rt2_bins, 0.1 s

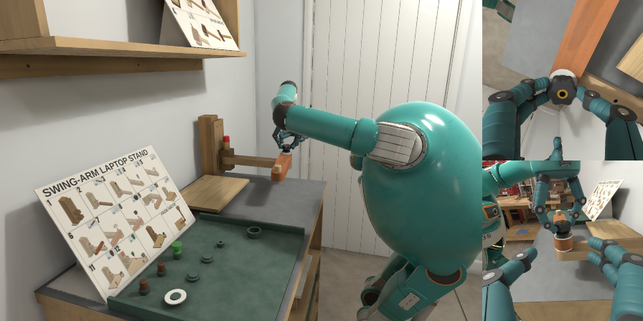R 488 -228 180, -12 98 -17, 99 12 0, 70, tips 0 -44 145, 12 42 147, -12 43 147. L 474 -113 181, 2 0 -100, 86 51 2, 34, tips 0 25 145, 12 -25 146, -12 -25 147. Base. Camera 39 1124 510, 45 -85 -29, -89 -46 -3

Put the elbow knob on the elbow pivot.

0 128 128 128 128 128 128 113 128 128 128 128 128 128 128 128 128 128 128 128 128 129 86 216 128 128 128 128 128 128 128 128 128 128 128 128
